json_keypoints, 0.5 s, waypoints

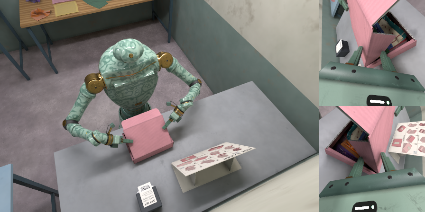R 445 -180 936, 19 76 -62, 54 44 72, 51. L 450 73 936, 15 -77 -62, -51 48 -71, 53. Base. Camera 935 -220 2039, -49 25 -84, 44 90 1
{"right": {"points": [422.2, -271.9, 1010.0, 425.9, -195.9, 910.7, 464.0, -164.6, 961.3]}, "left": {"points": [432.0, 165.9, 1010.5, 431.0, 90.9, 910.0, 468.1, 56.1, 962.0]}, "base": [0.0, 0.0, 0.000]}

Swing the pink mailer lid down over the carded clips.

{"right": {"points": [415.9, -271.1, 1003.5, 423.2, -196.2, 903.7, 458.0, -163.7, 955.4]}, "left": {"points": [426.3, 164.3, 1004.3, 429.6, 89.9, 903.5, 463.2, 54.3, 957.0]}}
